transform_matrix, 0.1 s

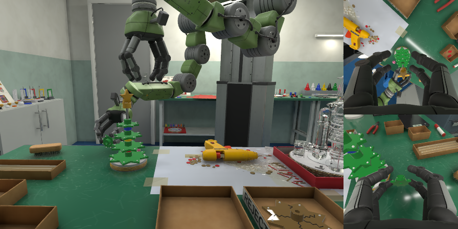R 617 -104 68, 71 46 -53, 54 -84 -1, 30, tips 18 -23 146, 18 23 146, -18 25 147, -18 -25 147. L 603 94 271, 0 0 -100, 99 -14 0, 44, tips 19 30 146, 18 -30 147, -18 -30 147, -18 30 147. Base. Camera 936 532 270, -69 -70 -18, -72 70 1
right matrix: 0.448 0.543 0.710 0.617 0.284 -0.840 0.463 -0.104 0.848 -0.006 -0.531 0.068; gripper: 0.030; thumb: 0.018 -0.023 0.146; index: 0.018 0.023 0.146; middle: -0.018 0.025 0.147; ring: -0.018 -0.025 0.147
left matrix: 0.145 0.990 -0.001 0.603 0.989 -0.145 0.004 0.094 0.004 -0.001 -1.000 0.271; gripper: 0.044; thumb: 0.019 0.030 0.146; index: 0.018 -0.030 0.147; middle: -0.018 -0.030 0.147; ring: -0.018 0.030 0.147
base: 0.000 0.000 0.000

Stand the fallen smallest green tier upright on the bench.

right matrix: 0.324 0.543 0.775 0.631 0.211 -0.840 0.500 -0.106 0.922 0.001 -0.387 0.070; middle: -0.018 0.016 0.144; ring: -0.018 -0.015 0.144
left matrix: 0.144 0.990 -0.001 0.603 0.990 -0.144 0.005 0.094 0.004 -0.002 -1.000 0.271; thumb: 0.019 0.031 0.146
